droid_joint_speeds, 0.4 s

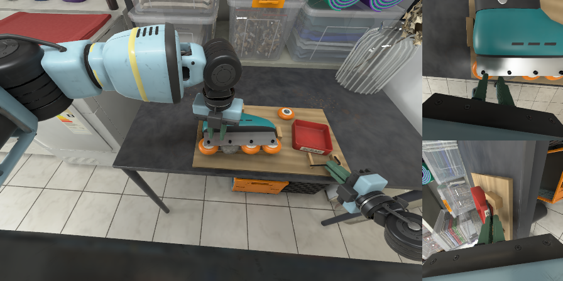R joints 101 85 -117 131 -41 -42 26, 466 -341 758, 91 20 -37, -37 -7 -93, 4. L joints 125 14 -94 91 93 -86 -111, 504 10 834, -1 0 -100, -14 -99 0, 20. Torso joints 318. Base. Camera 214 5 1209, 58 4 -81, 7 -100 0

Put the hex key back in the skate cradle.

[-0.03, -0.02, 0.00, -0.02, -0.04, -0.02, 0.02, 0.82, -0.06, -0.25, 0.08, -0.27, -0.05, -0.07, -1.65, 0.81, -0.001, 0.000, 0.000, 0.000]
